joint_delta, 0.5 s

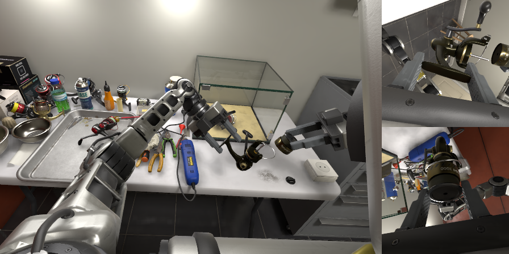R joints 75 71 -74 111 -52 54 -50, 430 -169 262, 15 80 -58, -97 22 6, 47. L joints 59 14 -46 64 -80 94 -156, 476 -13 189, -37 -72 -59, -13 -59 80, 63. Torso joints 377. Camera 36 144 579, 79 -7 -61, -1 -100 10

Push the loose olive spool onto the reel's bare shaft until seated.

R530435478497455469569490 L498500501499501499497490 T501
